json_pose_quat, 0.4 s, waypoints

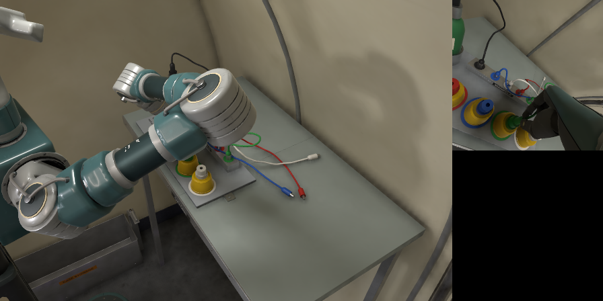R 430 -43 115, -3 -11 -99, 96 -27 0, 0, tips 14 40 125, 16 56 126, 6 45 66, -10 42 58, -22 41 53. Base. Camera -13 -707 794, 49 56 -67, 75 -66 0
{"arm": {"position": [0.430, -0.043, 0.115], "rotation": [0.036, 0.796, 0.602, -0.044], "gripper": 0.000, "thumb": [0.014, 0.040, 0.125], "index": [0.016, 0.056, 0.126], "middle": [0.006, 0.045, 0.066], "ring": [-0.010, 0.042, 0.058], "little": [-0.022, 0.041, 0.053]}, "base": [0.000, 0.000, 0.000]}

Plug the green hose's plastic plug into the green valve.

{"arm": {"position": [0.429, -0.051, 0.122], "rotation": [0.037, 0.796, 0.602, -0.046], "gripper": 0.014, "thumb": [0.015, 0.026, 0.124], "index": [0.014, 0.068, 0.125], "middle": [0.006, 0.044, 0.071], "ring": [-0.010, 0.040, 0.066], "little": [-0.021, 0.039, 0.059]}, "base": [0.001, 0.000, 0.000]}
